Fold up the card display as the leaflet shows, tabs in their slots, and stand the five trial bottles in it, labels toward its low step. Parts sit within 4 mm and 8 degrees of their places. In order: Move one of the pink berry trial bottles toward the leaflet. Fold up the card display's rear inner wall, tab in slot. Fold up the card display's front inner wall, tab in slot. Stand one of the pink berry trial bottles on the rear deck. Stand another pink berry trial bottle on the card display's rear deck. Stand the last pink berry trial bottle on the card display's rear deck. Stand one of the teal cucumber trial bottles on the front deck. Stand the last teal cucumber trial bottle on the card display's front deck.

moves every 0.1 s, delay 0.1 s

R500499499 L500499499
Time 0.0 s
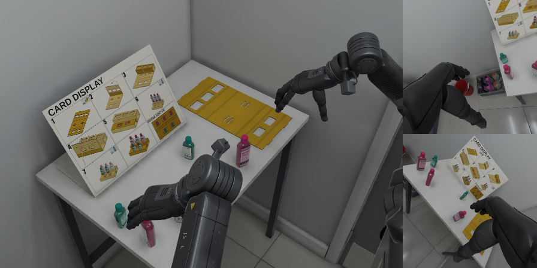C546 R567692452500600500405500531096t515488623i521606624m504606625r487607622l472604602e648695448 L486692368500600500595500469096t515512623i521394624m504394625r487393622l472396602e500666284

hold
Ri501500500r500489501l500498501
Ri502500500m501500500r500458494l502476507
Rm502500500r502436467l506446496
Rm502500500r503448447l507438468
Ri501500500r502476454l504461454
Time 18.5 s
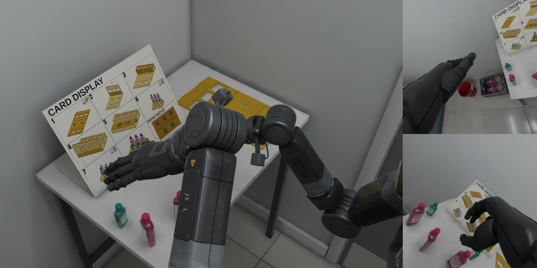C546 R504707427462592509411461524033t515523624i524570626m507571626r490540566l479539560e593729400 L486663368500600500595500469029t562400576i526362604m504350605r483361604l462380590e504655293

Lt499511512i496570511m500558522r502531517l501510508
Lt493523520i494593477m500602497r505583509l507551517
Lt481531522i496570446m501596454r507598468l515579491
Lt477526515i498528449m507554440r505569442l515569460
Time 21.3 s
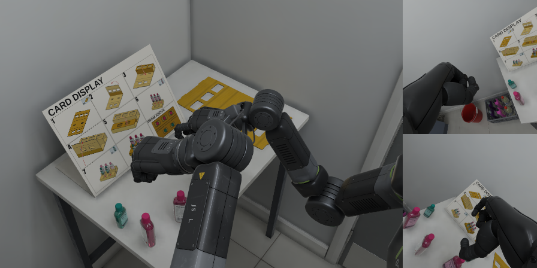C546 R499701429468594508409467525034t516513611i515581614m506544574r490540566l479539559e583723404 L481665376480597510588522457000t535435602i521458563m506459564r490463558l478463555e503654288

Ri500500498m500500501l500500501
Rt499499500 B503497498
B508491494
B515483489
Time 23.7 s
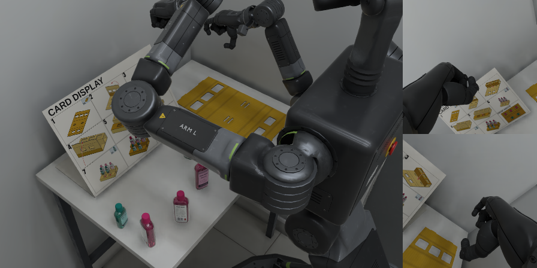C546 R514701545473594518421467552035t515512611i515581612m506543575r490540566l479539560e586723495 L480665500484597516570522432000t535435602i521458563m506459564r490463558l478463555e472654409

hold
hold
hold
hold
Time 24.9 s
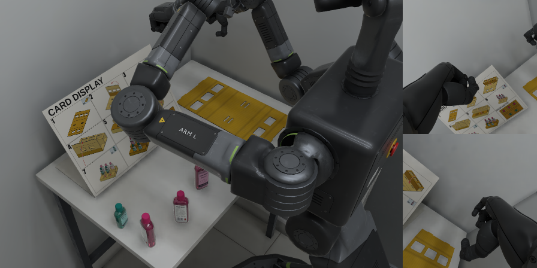C546 R505695554483598511419479555035t515512611i515581612m506543575r490540566l479539560e577713504 L480670499488598513567517428000t535435602i521458563m506459564r490463558l478463555e472656408

R465491531494502491500 L504550488495513495500
R471499526495501493500 L508554489498511498500
R477506520497501495500 L511554490500510500500e496534479
R483514513499501497500 L514554492503510501500e498533479
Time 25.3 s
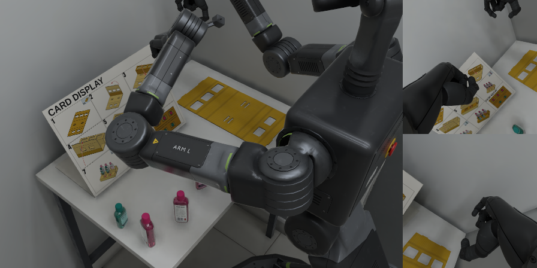C546 R492693566496600502419495558035t515512611i515581612m506543575r490540566l479539560e564693512 L482690495495600509554510417000t535435602i521458563m506459564r490463558l478463555e469668402

R488521509499501499500 L515554494505509502500e501534480
R493528505500501499500 L518553497506508503500e505535484
R497534502500501500500 L522552500508508503500e508536486
R501539499500501500500 L525550503509508504500e512536489
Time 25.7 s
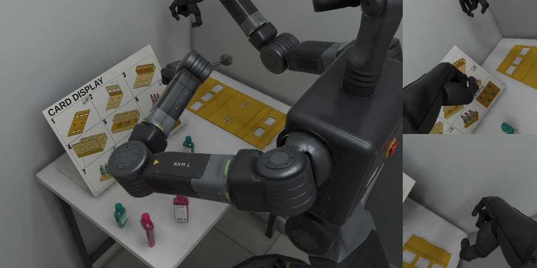C546 R488702570499600501419499559035t515512611i515581612m506543575r490540566l479539560e561690512 L489713494493599516543517411000t535435602i521458563m506459564r490463558l478463555e470682394

R505543496 L528549505509507504500e515536492
R507547494501501501500 L531547509510506504500e520536497
R509551493 L533546512510506503500
R511550492501501501500 L533542515509505503500
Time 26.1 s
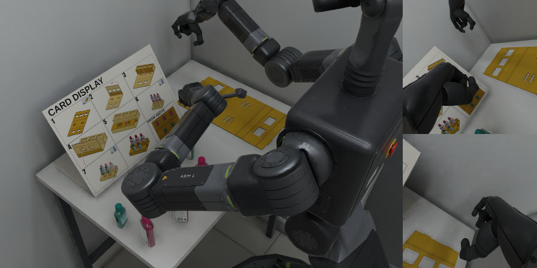C546 R490721569498600501420498560035t515512611i515581612m506543575r490540566l479539560e565700509 L500732498490595529533530411000t535435602i521458563m506459564r490463558l478463555e475697391

R512551491 L534542518509505502500
R512551491501501501500 L534540520508504502500
R511549491 L534539522508504502500e535526514
R511546491501500501500 L534537523507503502500e537522517
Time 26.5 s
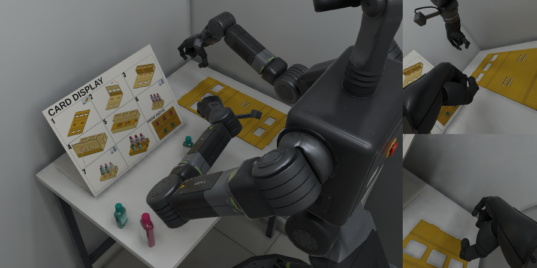C546 R494742566497600502421497561035t515512611i515581612m506543575r490540566l479539560e573711503 L513749506489591540526541413000t535435602i521458563m506459564r490463558l478463555e488710393

R510544492501500501500 L532537523506503502500e539520518
R509538493 L527534521504502501500
R507529495501501501500e513508498 L520529517503501501500
R504516497e511503502 L511517509
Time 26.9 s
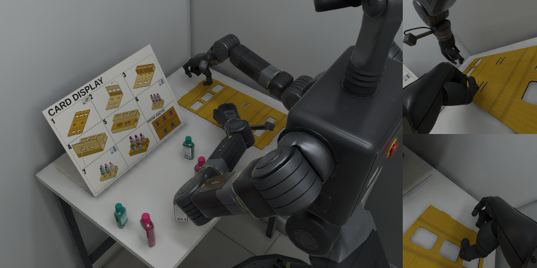C546 R498759564496600503421495561035t515512611i515581612m506543575r490540566l479539560e578718498 L525764516489588546522547415000t535435602i521458563m506459564r490463558l478463555e502718400

L504505502501500500500
L499499499
hold
hold
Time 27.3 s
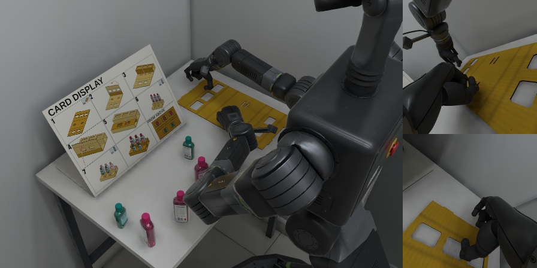C546 R499762563496600504421494561035t515512611i515581612m506543575r490540566l479539560e581719499 L527767518489587547522549415000t535435602i521458563m506459564r490463558l478463555e508720402

hold
hold
L500497499
hold
hold
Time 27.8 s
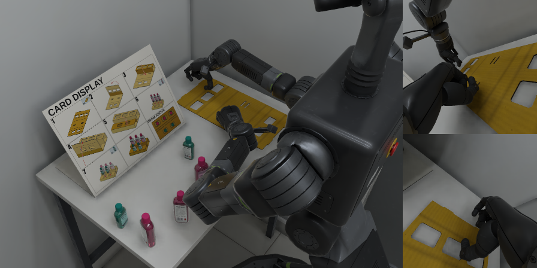C546 R499762563496600503421494561035t515512611i515581612m506543575r490540566l479539560e581719499 L527767518489587547522549415000t535435602i521458563m506459564r490463558l478463555e508720402

hold
R500507500 L500505499
R499514500499500499500 L500510499
R499516499 L501512499
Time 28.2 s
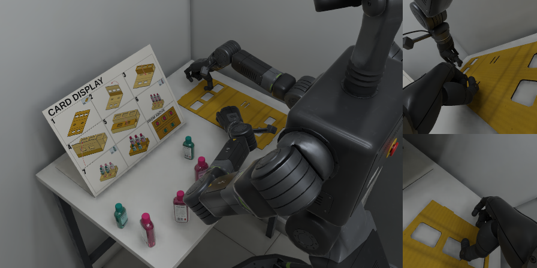C546 R499763564496600503421494561035t515512611i515581612m506543575r490540566l479539560e581719499 L527768518489587547522549415000t535435602i521458563m506459564r490463558l478463555e508720402

R499512499 L501510499
R500508499 L500508498
R500505499 L500506498
R500504499 L499507498t500500501
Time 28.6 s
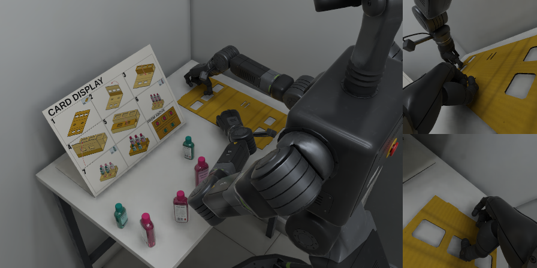C546 R499768564497600502421496561035t515512611i515581612m506543575r490540566l479539560e580718499 L527772518489587548522549415000t534434601i521458563m506459564r490463558l478463555e511721402

R500504499 L499509499
Lt500502503
R500501500
Lt499504504
Lt499505504
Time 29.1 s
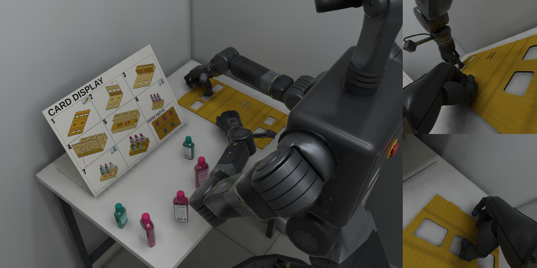C546 R499770563497600503421496561035t515512611i515581612m506543575r490540566l479539560e579718499 L527772518490587548522549416000t535432599i521458563m506459564r490463558l478463555e511721402

Lt499506505
L499509498
L499512498t499507506
L499514498
Rt501500500 L498515498
L498515498t499509507
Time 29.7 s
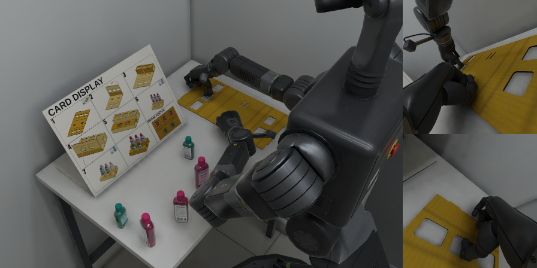C546 R499770563497600503421496561035t515513611i515581612m506543575r490540566l479539560e579718499 L527772518491587549522549416000t534431599i521457563m506459564r490463558l478463555e511722402

L498515498
hold
Lt499511508
Lt500512510
Lt500513511
R500499501 L498516498t500514511
R499498502 Lt500515511i500500501
R498498504 Lt500516511
R496499505 Lt500516512
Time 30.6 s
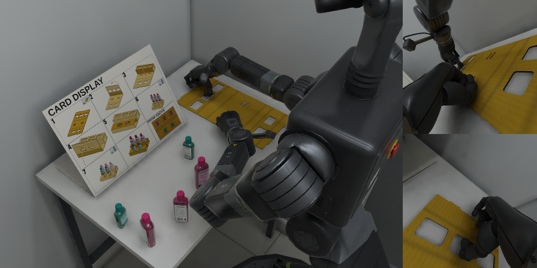C546 R499769563497600503421496561035t516513611i515581612m506543575r490540566l479539560e579718499 L527773518491587549522549416000t534431598i521457563m506459564r490463558l478463555e512722402

R496501505t499500500 Lt499517512
R495501504 Lt499518513
R496500503499500499500
Lt500519513
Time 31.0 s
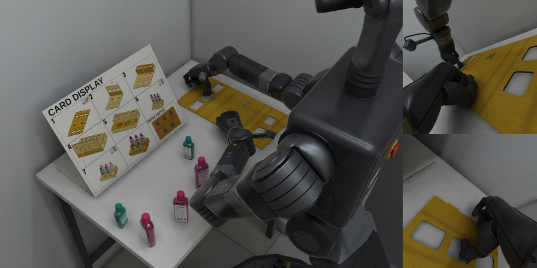C546 R498769564497600502421496562037t516511611i515581612m506543575r490540566l479539560e578717500 L528772518491587549522549416000t534431599i521457563m506459564r490463558l478463555e512722402

R498499502498500497500 Lt500520513
R498498502497500496500t499503499
R497497503496500495500
R497497502495499494500t499503499
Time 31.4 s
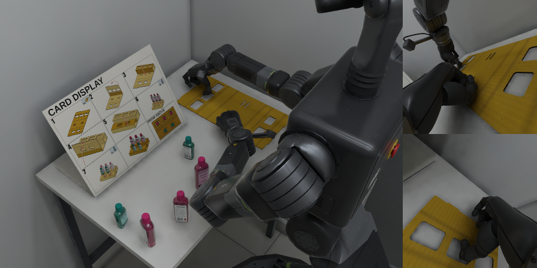C546 R498769565501600500421501562037t516511612i515581612m506543575r490540566l479539560e576715501 L528772518491587549522549416000t534432599i521457563m506459564r490463558l478463555e512722402

R497496502495499493500
R497497502495500494500t499504499
R498497502497500496500
Rt499504498 Li500501500
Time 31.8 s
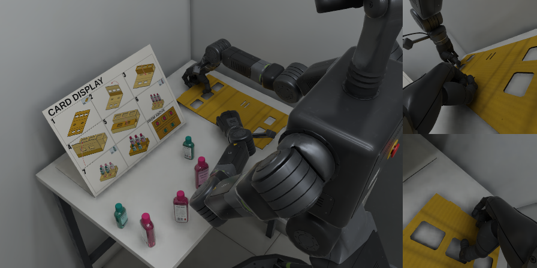C546 R498769564509599493422512561036t516511612i515581612m506543575r490540566l479539560e571709504 L528772518491587549522549416000t534432599i521457563m506459564r490463558l478463555e511722402

hold
hold
R498500502499500499500t499502500i500499500m500500499 Lt500519512
R499501501t499505500i500496500m500500498r500500498l500500498
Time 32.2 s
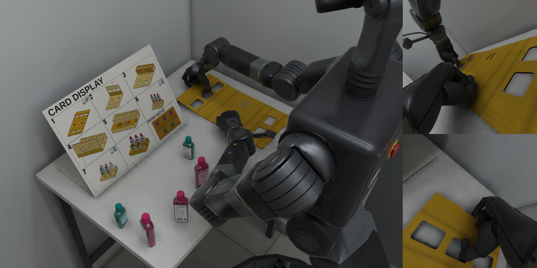C546 R498769564511599492422514561036t516512611i515581612m506543575r490540566l479539560e570708504 L528772518491587549522549416000t534432599i521457563m506459564r490463558l478463555e511722402

R500501500498500498500i500495499m500500497r500500497l501500497
R502501499498500498500i500497499m500500497
R502500499498500498500t500504499i500498499m500500497r500500497l501501497
R503499498498500498500t500504499m500500497r500500497
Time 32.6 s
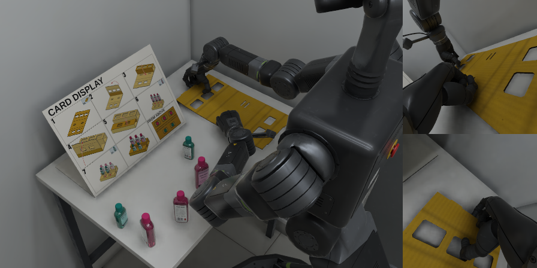C546 R498769564513599490422517560031t515515612i515577611m506544572r490540563l479539557e569707505 L528772518491587549522549416000t534433599i521457563m506459564r490463558l478463555e511722402

R505498497m500500497l500500498 Lt500519512
R507495495m500500497r500500497l500500498
R508484495m500500497l500500498
R507472495t500500499i500498499m500500497r500501498l500501498
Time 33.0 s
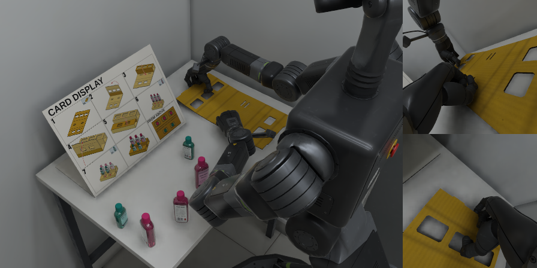C546 R500767562515598488422519560028t515518611i515577611m506544568r490540560l479540554e571709504 L527772518491587549522549416000t534433598i521458563m506459564r490463558l478463555e511722402

R509465494 Lt500518512
R511464492m500501498l500501499
R514465489r499501499l500501499
R516469488
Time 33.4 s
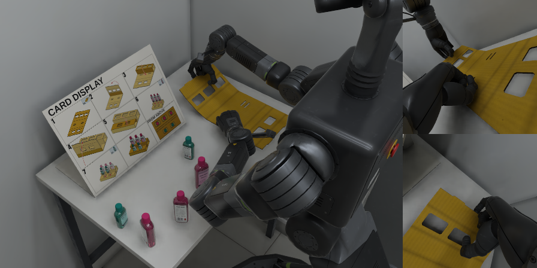C546 R504754559515598488423519560028t515518610i515577611m506544565r490541558l478541553e576713504 L527772518491587549522549416000t534433598i521458563m506459564r490463558l478463555e511722402

R511481492r500501499
R504492498 Lt500517512
hold
hold
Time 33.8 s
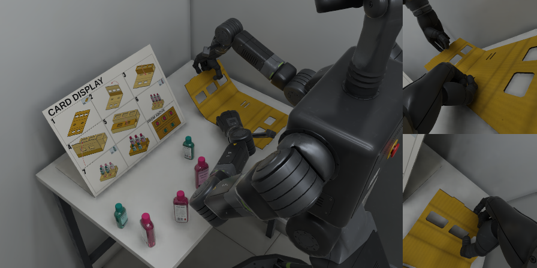C546 R508747556515598488423519560028t515518610i515577611m506545564r490542557l478541552e580715503 L528772518491587549522549416000t534433598i521458563m506459564r490463558l478463555e511722402

hold
Lt500517511
Rt501499502i500500502m500499502
Rt502494509i499508510m500496514r500500501
Rt502483513i504524512m499511542r500499502l501499501 Lt500516512
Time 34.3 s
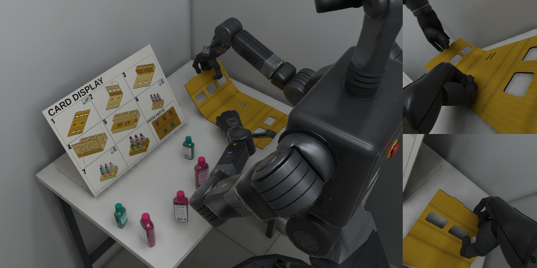C546 R508747556515598488422519560029t515517611i515578612m506544566r490542557l478541552e580715503 L528772518491587549522549416000t534433598i521458563m506459564r490463558l478463555e511722402

Rt500475511i505524510m499541557r500499506l500500503
Rt497477504i507517503m500559544l501498505
Rt500486500i504504501m501549520l500499503
Rt499495499i504499500r500500502 Lt500516511
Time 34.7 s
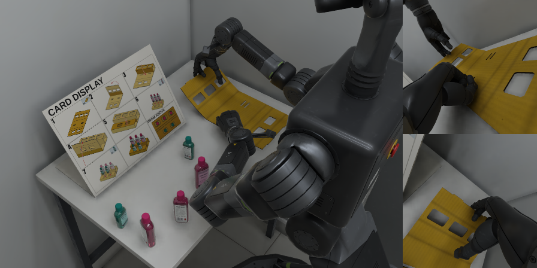C546 R508747556515598488423519560090t515491624i521607624m505586625r490541563l479540556e580715503 L528772518491587549522549416000t534432598i521458563m506459564r490463558l478463555e511722402

R500501500t500498500i503498501m501514499r500500502l500500502
Ri503499500m501510499
Ri501502499m500506500r500500502 Lt500515511
Rl500500501
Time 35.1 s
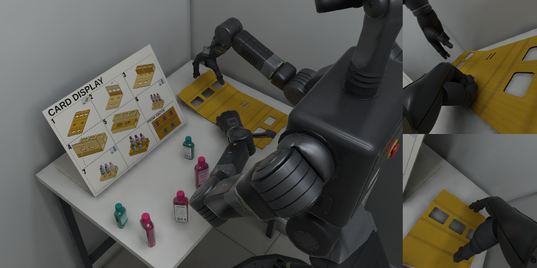C546 R508747556515598488422519560096t515488623i524604625m506606625r490541565l479540558e580715503 L528772518491587549522549416000t534432598i521458563m506459564r490463558l478463555e511722402

Ri499499500m500499500l500499501
R499501503t500502501i500497501m500498500
R497503507t500507502i500494502m500496501r500500499l500500499
R496504509t500504501i500497501m500495500r500499500l500500501
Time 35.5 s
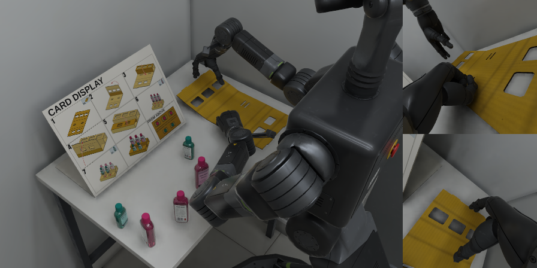C546 R508748557515598488422519560096t515489623i524603625m506606625r490541566l478539559e580715503 L528772518491587549522549416000t534432597i521458563m506459564r490463558l478463555e511722402

R496505510t500505501i500497500m500499500l500500501 Lt500514511
R496505510t500512502i500495501m500496500r500500499l501500500
R496504510t500502500i500499500m500498500r499500500l501500500
R496504510t500503500i500497500m500495500 L498517497
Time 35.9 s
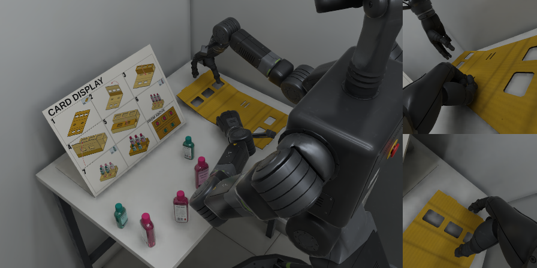C546 R506749560515598488422519560086t515498625i524598626m506601626r490540565l479539559e578713505 L528772518491587549522549416000t534432598i521458563m506459564r490463558l478463555e511722402

R496505510t500499499m500496500r500500501
R496505510t500502499i500497499m500495500
R496505510t500502500i500497500m500495500
R496505509t500504500i500496500m500495500
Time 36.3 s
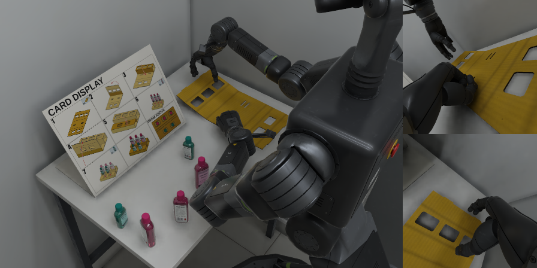C546 R505751564515598488422519560081t515499625i524594625m506596625r490540566l479539560e576710506 L528772518491587549522549416000t534432598i521458563m506459564r490463558l478463555e511722402

R496504509t500504500i500495500m500495500 Lt500514511
R496505509m500495500
R496504510t500503500i500496500m500495500
R496505510t500504500i500495500m500495500
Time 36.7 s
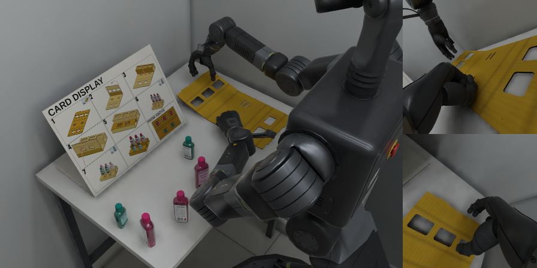C546 R503753567515598488422519560071t515504625i524589625m506590625r490540566l479539560e573707508 L528772518491587549522549416000t534432598i521458563m506459564r490463558l478463555e511722402

R496505510i500495500m500495500 Lt500513511
R497506508500500499500t500504500i500495500m500495500
R498506505499500498500t500504500i500496500m500496500
R499508502498500498500t500504500i500496500m500496500
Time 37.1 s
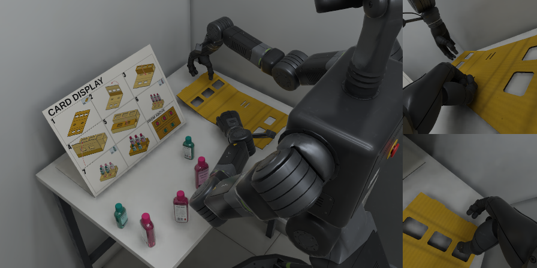C546 R502755570516598488423520560061t515508625i524584625m506584625r490540566l479539560e570703510 L528772518491587549522549416000t534432598i521457563m506459564r490463558l478463555e511722402

R500508501498500498500t500504500i500497500m500497500 Lt499514510
R500509501498500497500t500504500i500496500m500496500
R500508501498500497500t500504500
R502505499t500502500
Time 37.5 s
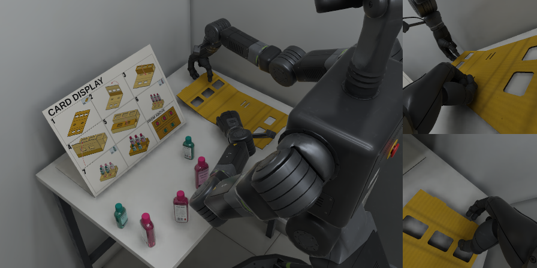C546 R502758571519597485423524559052t515512625i524579625m506579626r490540566l479539560e568700511 L528772518491587549522549416000t534432597i521457563m506459564r490463558l478463555e511722402

R508500494t500510499i500495500m500495499r500500498l500500498
R512490491t500501500i500499500m500499500r499500500l500501500
R515479489l500500501
R515474489t500498500r500500501l500500501
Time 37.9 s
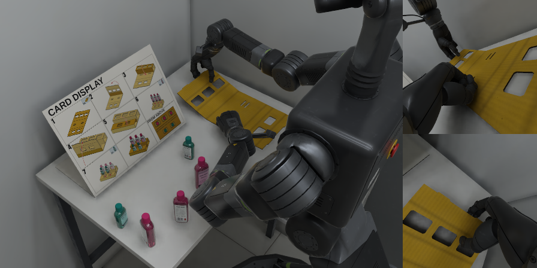C546 R505756568520597485424525559044t515518624i524577626m506576625r490540565l479539559e571703510 L528772518491587549522549416000t534432597i521457563m506459564r490463558l478463555e511722402

R515478489m500499500
R515482489t500504500i500497500
R515483490499500499500t500508499i500495499m500496499r500500498l500500498
R513486490t501514498i499492499m500492498r500500497l501500497
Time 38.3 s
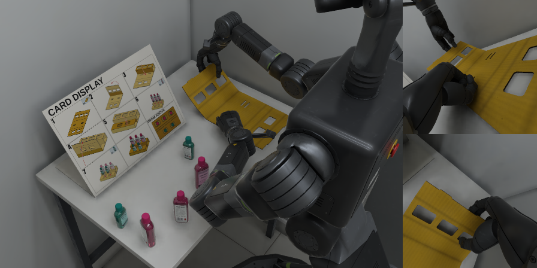C546 R512747563520597485424525560045t515518624i524579626m506577626r490540566l479539560e578710508 L528772518491587549522549416000t534432597i521457563m506459564r490463558l478463555e511722402

R510490492500500500500t501521495i499488498m500488497r500500497
R509493494t501517496r500500497l501501497
R508494495500500501500t501511497r500500497
R508493495501500501500t500503500i500494500m500493499r500500497l500500498 Lt499514511
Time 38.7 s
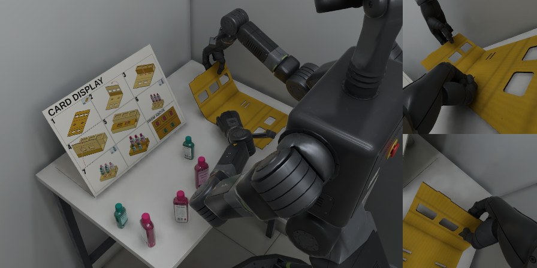C546 R516743560519597485423524560015t516538620i523568624m506568623r490540562l479540556e582713507 L528772518491587549522549416000t534432597i521457563m506459564r490463558l478463555e511722402

R508493495501500501500t500500501i500495500r500500497l500500498
R505495497t500501501i500495500m500494500l500500498
R501497499t500501500r500501497l500501498
R499498501t499500500m500498500l500501498
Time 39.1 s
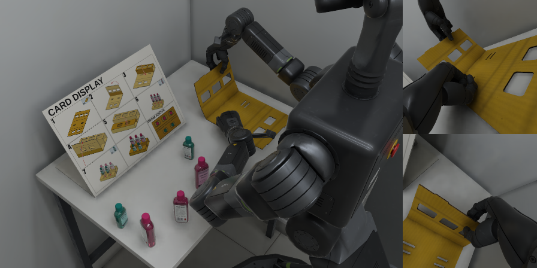C546 R518740558518597486423523560009t516540621i523564624m506564624r490540559l479540553e585715506 L528772518491587549522549416000t534432598i521457563m506459564r490463558l478463555e512722402

R498499502t500498500i500500499l500501498
R498499503t500506499i499494499m500493498r499501499
R498499502t501511497i499491498m500491497l500501499
R498499502t501513495i499490498m499490496r500501499 Lt500515511
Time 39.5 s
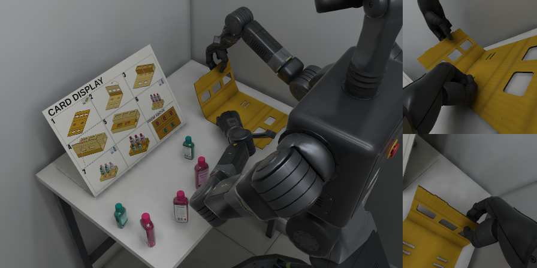C546 R518740559518597486423523560005t516542620i523562624m506561624r490541557l478541551e585714506 L528772518491587549522549416000t534432598i521457563m506459564r490463558l478463555e511722402

Rt501507497i499494498m499494497r500502499
Rt502514493i499491497m499491496
hold
Rt502516492i499488496m500488495
Rt502516492
Rt502517492i498488496m500488495
Rt502518492m499488495
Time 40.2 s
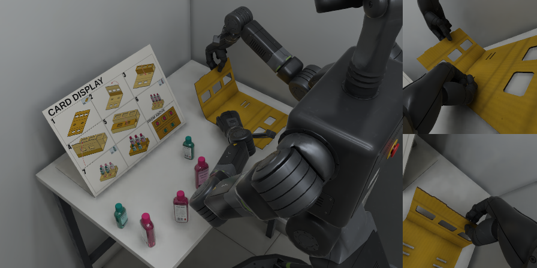C546 R518740559518597486423523560000t516545620i524557624m507558623r490543556l478542551e584714507 L528772518491587549522549416000t534432598i521457563m506459564r490463558l478463555e511722402

Rt502519491i498488496m499487495 Lt499515511
R500500500500500501500i498487495
R502503498501500502500
R504505497502500502500
R506507495502500502500
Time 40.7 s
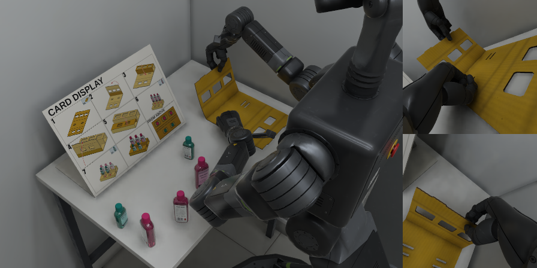C546 R518740559516598487423521560000t517545621i524557624m508557624r490543556l478542551e585715506 L528772518491587549522549416000t534432598i521457563m506459564r490463558l478463555e511722402

R507510495502500502500
R507511494502500504500
R508512493503500505500t502520490m498486493
R509513492503500505500
